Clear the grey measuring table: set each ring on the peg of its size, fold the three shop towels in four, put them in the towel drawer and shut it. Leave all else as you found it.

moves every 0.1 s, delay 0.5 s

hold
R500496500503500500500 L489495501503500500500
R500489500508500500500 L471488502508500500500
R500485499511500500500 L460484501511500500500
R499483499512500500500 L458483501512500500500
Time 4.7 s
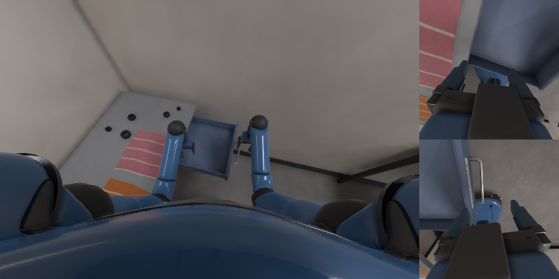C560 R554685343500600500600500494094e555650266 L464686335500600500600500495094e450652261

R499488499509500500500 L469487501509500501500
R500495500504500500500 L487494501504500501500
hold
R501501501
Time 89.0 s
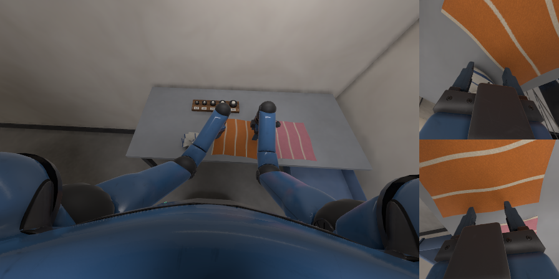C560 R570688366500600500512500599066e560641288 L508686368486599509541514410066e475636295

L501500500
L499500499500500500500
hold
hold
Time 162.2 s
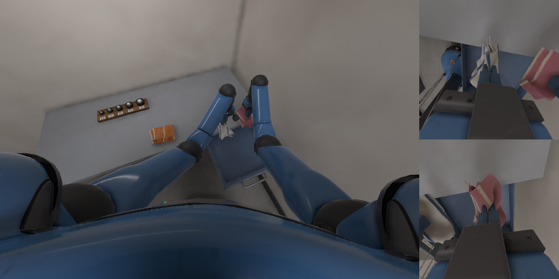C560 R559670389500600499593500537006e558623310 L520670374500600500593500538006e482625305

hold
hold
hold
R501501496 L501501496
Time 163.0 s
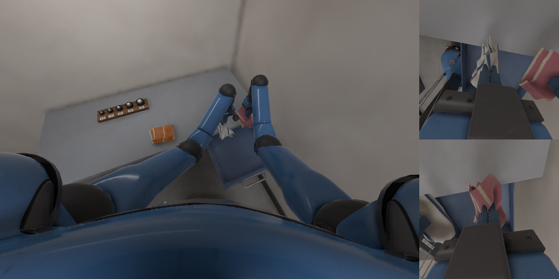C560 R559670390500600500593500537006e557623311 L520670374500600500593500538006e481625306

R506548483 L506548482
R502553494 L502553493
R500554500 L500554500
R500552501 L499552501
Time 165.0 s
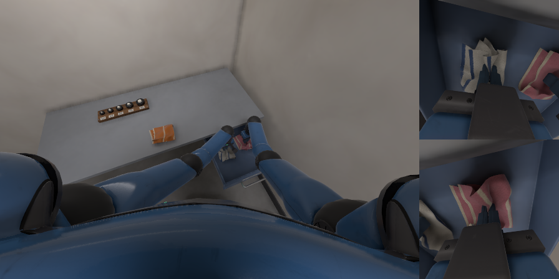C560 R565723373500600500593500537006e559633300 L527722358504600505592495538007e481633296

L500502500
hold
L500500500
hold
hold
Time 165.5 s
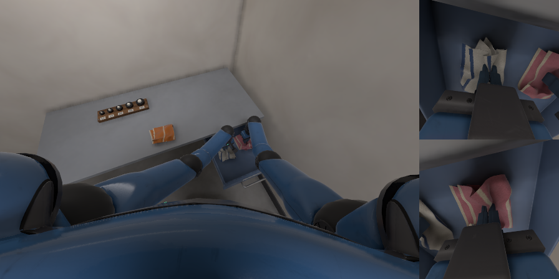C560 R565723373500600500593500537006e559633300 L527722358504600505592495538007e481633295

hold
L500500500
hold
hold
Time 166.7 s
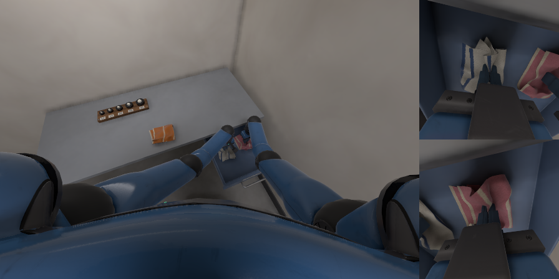C560 R565723373500600500593500537006e559633300 L527721358504600505592495538007e481633295

R500501499500500500540 L500499500500500500540
R500501499499500500540 L500500500500500500540
R500501499499500500532 L500500500500500500540
L500500500500500500529
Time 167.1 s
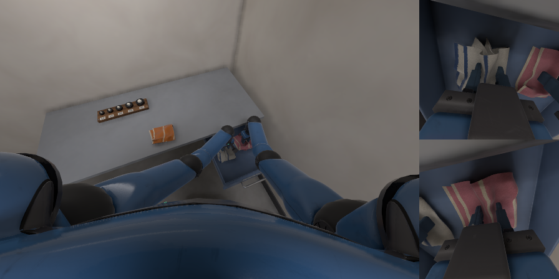C560 R565724373500600500593500538038e559633300 L527722358504600505592494538042e481633295

hold
hold
hold
hold
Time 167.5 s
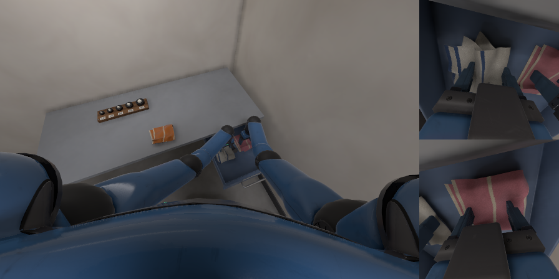C560 R565724373500600500593500538082e559633300 L527721358504600505592494538071e481633295

hold
hold
hold
hold
hold
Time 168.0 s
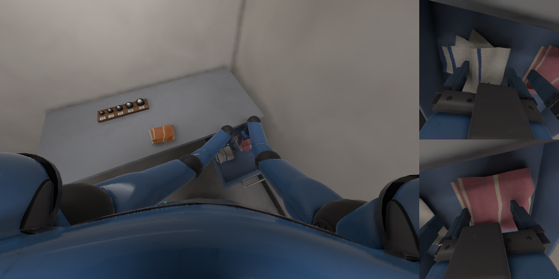C560 R565724373500600500593500538092e559633300 L527721358504600505592494538088e481633295

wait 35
L499500500499500501500
hold
L500499500
hold
hold
R501478499 L499498498
R501455499 L498495497
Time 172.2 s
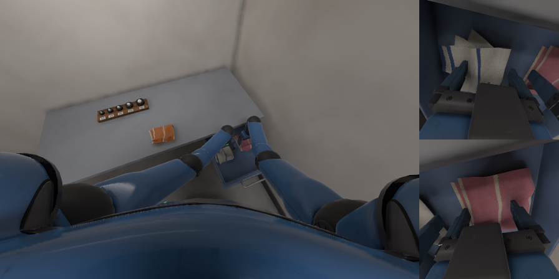C560 R565724373501600500593499538092e559633300 L527721358503600505592495538092e481633295

R500446499 L498490497
R500446498500500500460 L498486499500500500489
R503448494500500500460 L497489500499500500500
R508453487500500501460 L495495499498500501476
R516469474501500501460 L494498499
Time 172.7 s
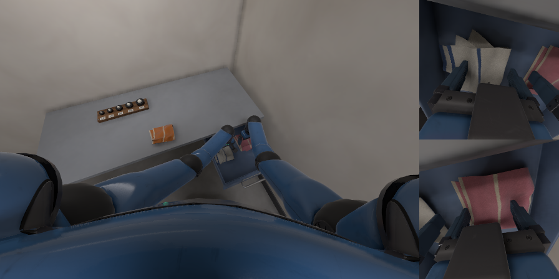C560 R565720373500600500593500538092e559635297 L526721357503600504592496538092e481633294

R523486462503499502460 L493498500498500501467
R526498456504498502460 L493499499498500501500
R527503454504499502461 L494500499499500501490
R526506454503499502500 L494507499499500501500
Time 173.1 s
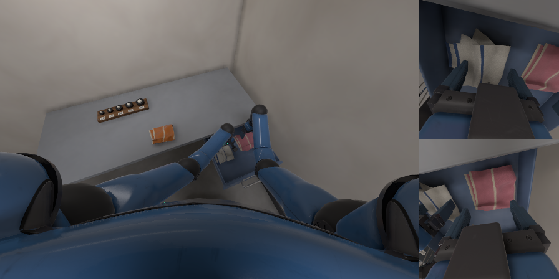C560 R565697372500600501593499538089e559639292 L525716357503600504592496538092e479636292

R526506455503499501500 L495513500499500501500
R526506456503499501500 L498514500
R527506456503499501500 L499513500
R527506455504499502500 L500512500
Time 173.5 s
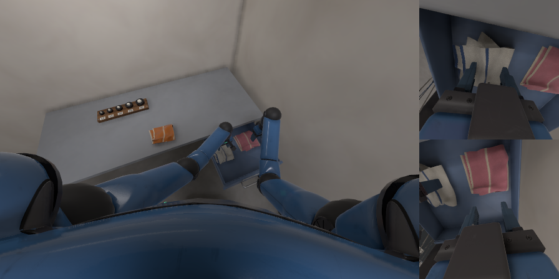C560 R574689357498600506592500539049e561646277 L522716357502600501593498538056e477636292

R526506455504499502500 L500509500
R526506455504499501500 L500505499
R524506459503499501500 L500503499500500500510
R515504475 L501503500
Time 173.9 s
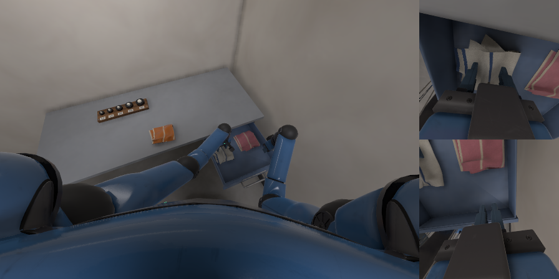C560 R586691337495599511591500540013e561652258 L521720357500600500593500538050e478635294

R505502493 L504504501500500500520
L505503502
L505503501499500500515
L505503501
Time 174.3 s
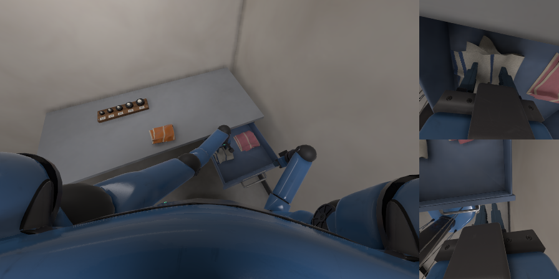C560 R598694318492598518591500542013e556653245 L521724357500600500593500538050e479633296

L504503500
hold
L501503500
hold
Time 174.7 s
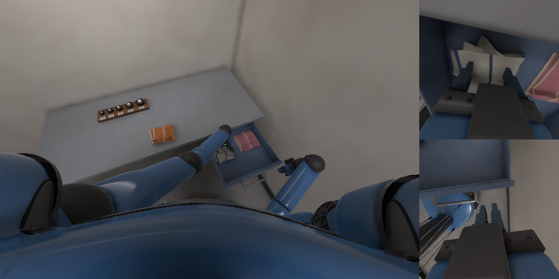C560 R601695311491598519591500542013e554653242 L522724358500600500593500538069e481631298

L500503499
hold
hold
hold
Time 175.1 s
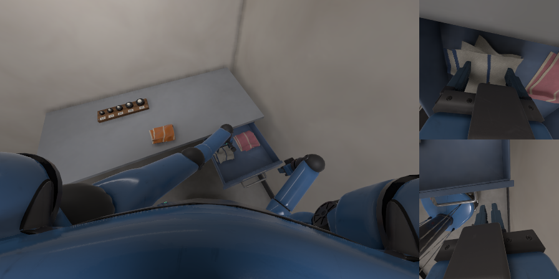C560 R602695311491598519591500542013e554653242 L524724358500600500593500538079e483628301

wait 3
L500491503504502500500
L500481506508504501496
L499484509512505502500
L499493510515506503494
L499498512516507503500
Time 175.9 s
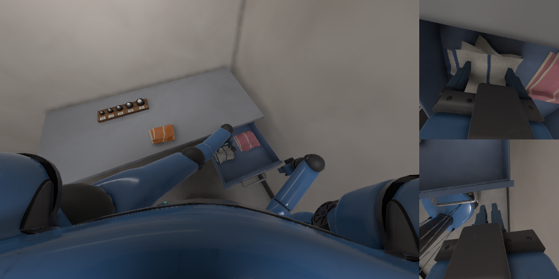C560 R602695311491598519591500542013e554653242 L524724359500600500593500538079e484628301

L499499513517508503500
L499499513517508504497
L500499513517507504494
L500498513517507503500
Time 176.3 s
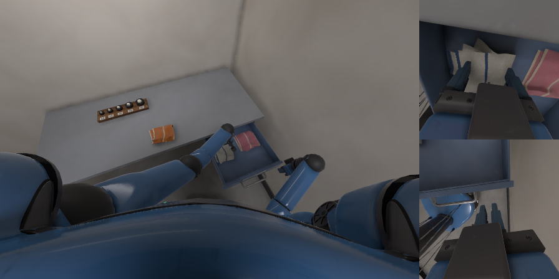C560 R602695311491598518591500542013e554653242 L524718361499599511594498533080e480634293

L499500511516507502500
L500505508512505502500
L500511505507503501500
L500512503
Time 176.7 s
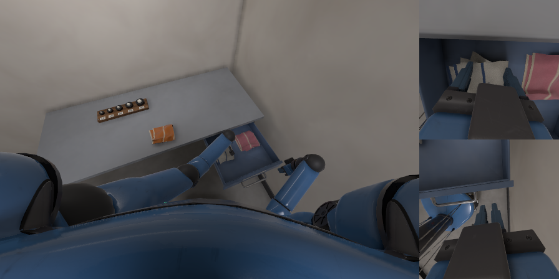C560 R601695311491598518591500542013e554653242 L523718366496594535598496521070e477639286

L500510501
L500505500
L499502499500500500508
L497502498500499500500
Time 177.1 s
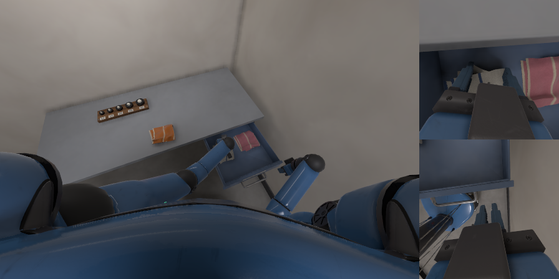C560 R602695311491598518591500542013e554653242 L523719371497583555599497511068e476642282

L496502498499497500516
L495502498499497500500
L494502498499497500521
L494503497499497500500
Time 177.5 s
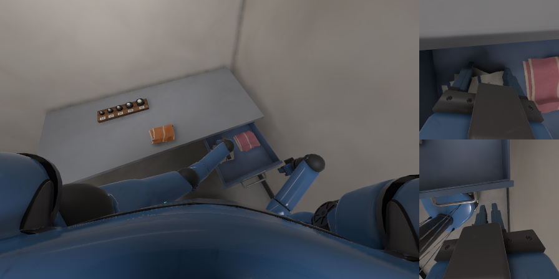C560 R601695311491598518591500542013e554653242 L523722372497582558599496510068e477641284

L494503497500497500500
hold
hold
L498502499499500500500
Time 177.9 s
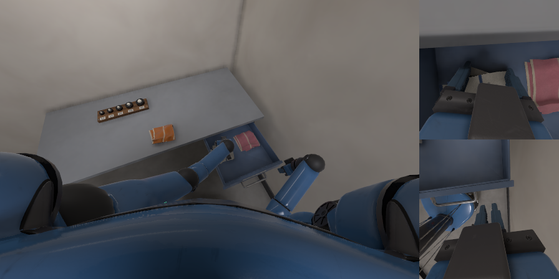C560 R601695311491598518591500542013e554653242 L522722372495582558599497512083e477641283

hold
hold
L501480493
L504457487
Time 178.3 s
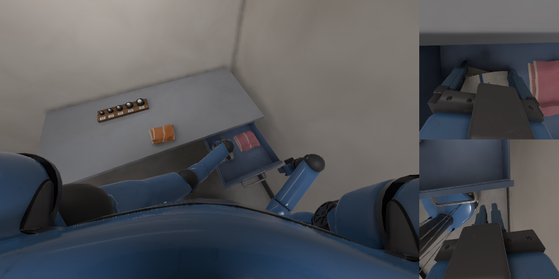C560 R601695311491598519591500542013e554653242 L521722371493581558599497515092e477641283

L505447486
L505447487
R500500500 L505447488
L503448489499500500468
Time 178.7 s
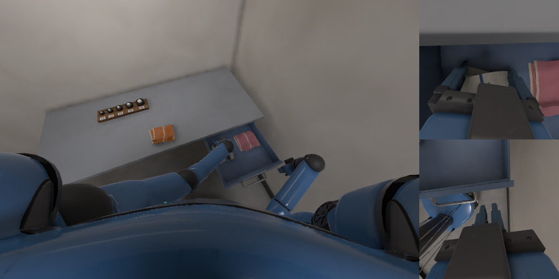C560 R601695311491598518591500542013e554653242 L520722371493582557599498515092e477641283

L490457493498499500500
L475468498496498500500
L461482503493498499500
L450494506491498498500
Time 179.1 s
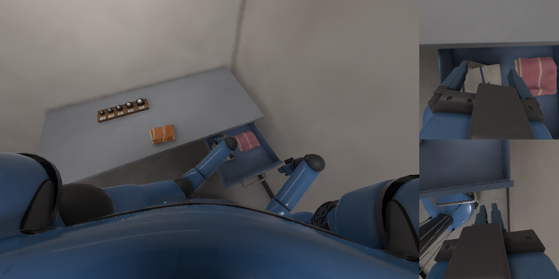C560 R602695311491598518591500542013e554653242 L522701366493582557599497515092e472646274

L446500506490497498500
L445500506490497499500
L446500506491497499500
L447500506491497498500
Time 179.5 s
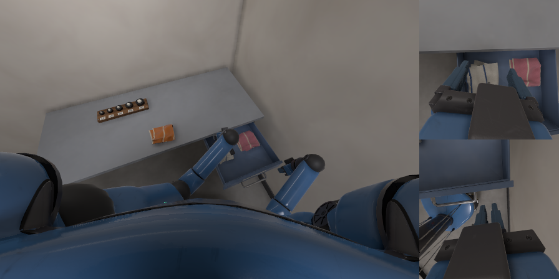C560 R601695311491598518591500542013e554653242 L518683363493583555599497517082e469647272

L447500506491497498500
L446499507491497499500
L446499507491497499500
L447500506491497499500
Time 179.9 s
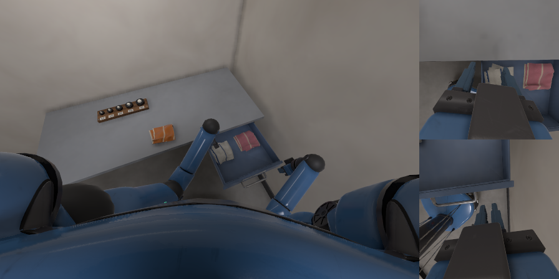C560 R602695311491598518591500542013e554653242 L495681365494591542598497520060e461649273

L447500506491497499500
L447500506491497498500
L447501505491498498500
L447504505491498499500
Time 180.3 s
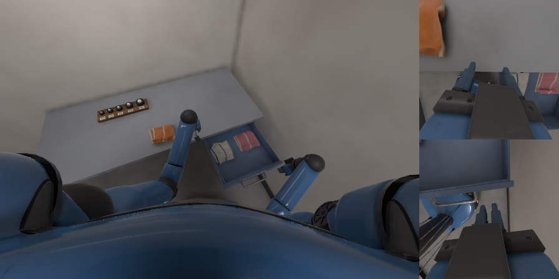C560 R601695311491598519591500542013e554653242 L471681368496596529597497525060e455648277

L447507505491497499500
L451509504492497499500
L470506502495498499500
L491501500
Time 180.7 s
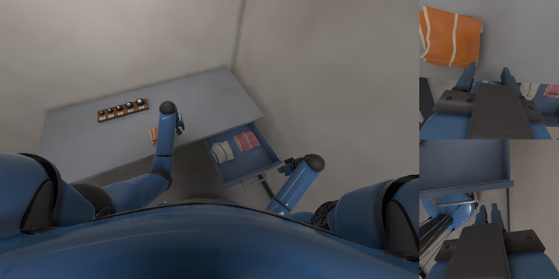C560 R601695311491598518591500542013e554653242 L448681371498599515596498529060e448646285

L500499499
hold
hold
hold
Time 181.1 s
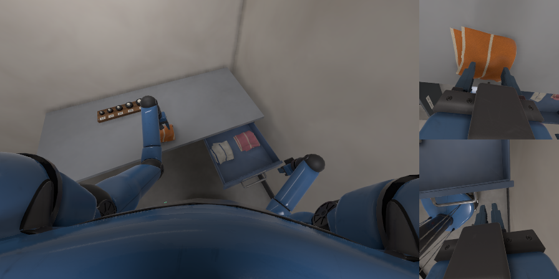C560 R602695311491598518591500542013e554653242 L425684372500600502594499533060e439641294

L503511501500501500497
L506520501500501500497
L506521500
L504518500
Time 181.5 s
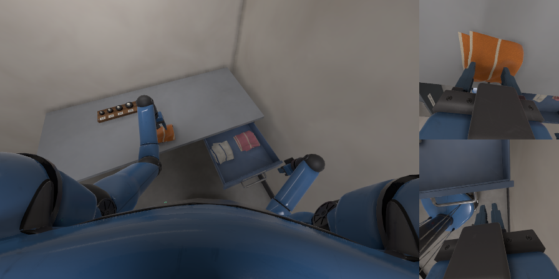C560 R601695311491598518591500542013e554653242 L422685373500600500594500534060e438640295

L502514500
L500509500
L500508500
L500508500
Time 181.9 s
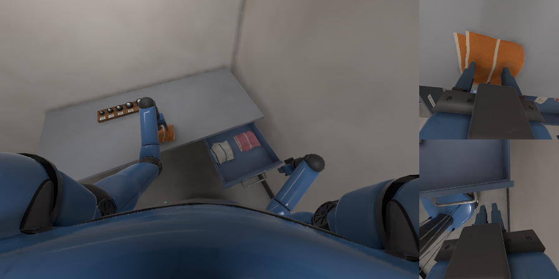C560 R602695311491598518591500542013e554653242 L424689373500600500594500533060e439640295

hold
hold
L500507500
hold
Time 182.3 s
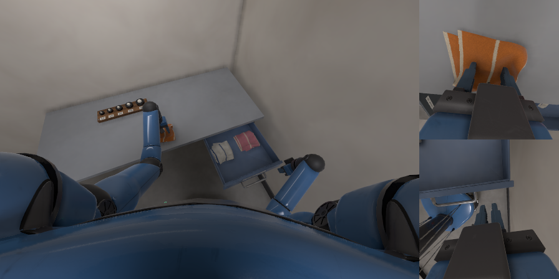C560 R601695311491598518591500542013e554653242 L425696373500600500594500533057e439641294

hold
L500507499499500500490
L500507499499500500490
L500507500499500500490
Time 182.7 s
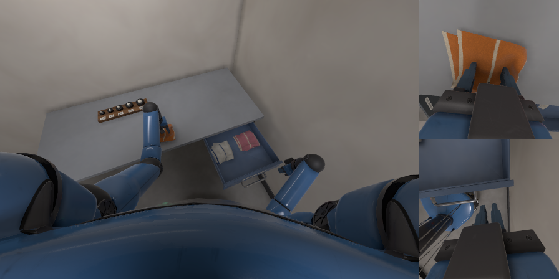C560 R601695312491598519591500542013e554653243 L424696374500600501594499533057e439641295

L500507499499500500490
L500507499499500500490
L499507499499500500490
L500507499499500500490
L500507499499500500490
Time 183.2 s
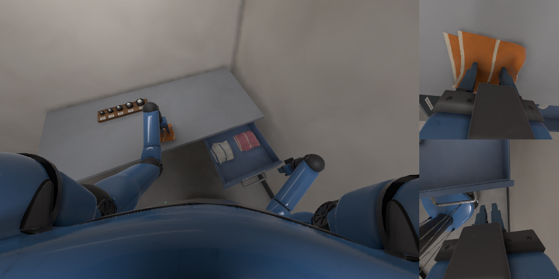C560 R601695312491598519591500542013e554653243 L425696374500600501594499533048e439641295

L499507499499500500490
L499507498499500500490
hold
L500507499498500500490
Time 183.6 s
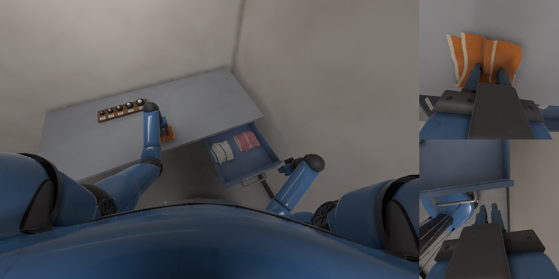C560 R601695312491598519591500542013e554653243 L425696374500600501594499533038e439641295

L500507499498500500490
L499507498499500500490
L499507498499500500490
L499507498499500500490
hold
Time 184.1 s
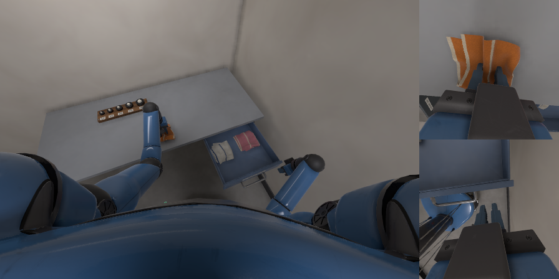C560 R601695312491598519591500542013e554653243 L425696374500600502595499533029e439641295

hold
L500507499498500500493
L500507499498500500493
L500507498499500500494
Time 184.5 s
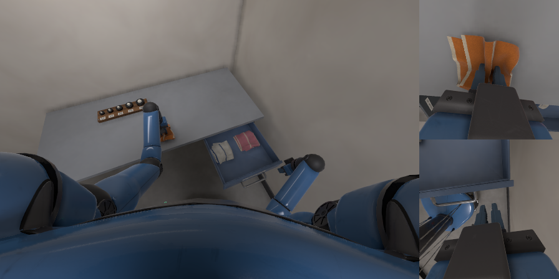C560 R601695312491598519591500542013e554653243 L425696374500600501595499532021e439641295

L500507498499500500494
L500504499499500500494
L500499498
L500497499
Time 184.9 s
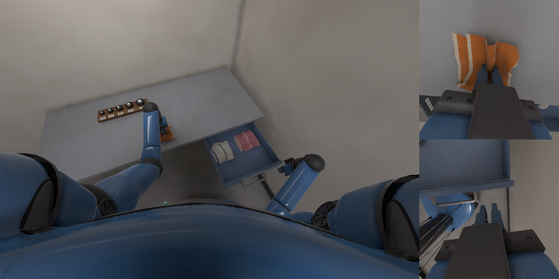C560 R601695312491598519591500542013e554653243 L424696374500600501595499532013e439641295

hold
hold
hold
hold
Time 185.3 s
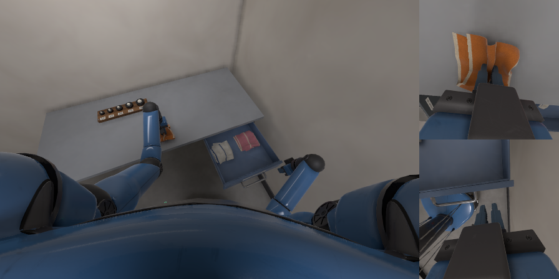C560 R601695312491598519591500542013e554653243 L424696374500600501595500532012e439641295

L500500500
hold
hold
L500488499
